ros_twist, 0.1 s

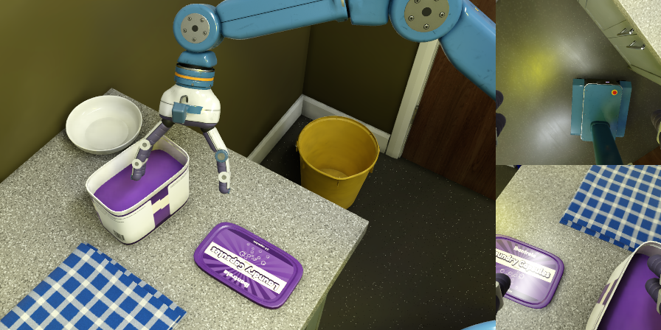R 690 -288 1071, 25 53 -81, 93 -36 5, 123, tips 0 -71 146, 12 69 147, -12 69 147. L 548 225 1242, 0 0 -100, 0 -100 0, 126, tips 0 75 145, 12 -74 147, -12 -74 147. Camera 723 307 1833, -14 -61 -78, -98 20 2

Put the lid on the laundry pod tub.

right_twist: {linear: {x: -0.122, y: 0.111, z: -0.035}, angular: {x: 0.01, y: -0.02, z: 1.19}}
right_gripper: {position: 0.126}
right_thumb: {thumb_x: 0.000, thumb_y: 0.000, thumb_z: 0.000}
right_index: {index_x: 0.000, index_y: 0.021, index_z: -0.005}
right_middle: {middle_x: 0.000, middle_y: 0.016, middle_z: -0.005}
left_twist: {linear: {x: 0.000, y: 0.000, z: 0.000}, angular: {x: 0.00, y: 0.00, z: 0.00}}
left_gripper: {position: 0.126}
left_thumb: {thumb_x: 0.000, thumb_y: 0.000, thumb_z: 0.000}
left_index: {index_x: 0.000, index_y: 0.000, index_z: 0.000}
left_middle: {middle_x: 0.000, middle_y: 0.000, middle_z: 0.000}
